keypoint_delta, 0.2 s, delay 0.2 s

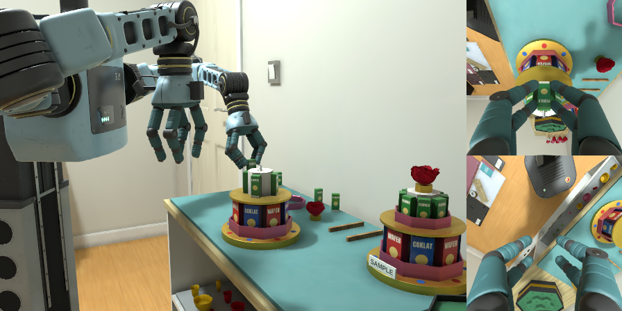R -99 121 712, 0 100 0, 46 0 89, 35, tips 19 -26 131, 19 25 131, -19 26 131, -19 -26 131. L 36 208 1052, 16 91 -37, 92 0 39, 15, tips 18 16 131, 19 -16 131, -19 -17 131, -19 17 131. Base. Camera 398, 0 18 98, 100 2 0

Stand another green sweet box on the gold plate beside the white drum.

R500500500498500496502500504t500501500i500500500m500500500r500501500 L500510497504502506496502502t500500500i500499500m500507498r500494498
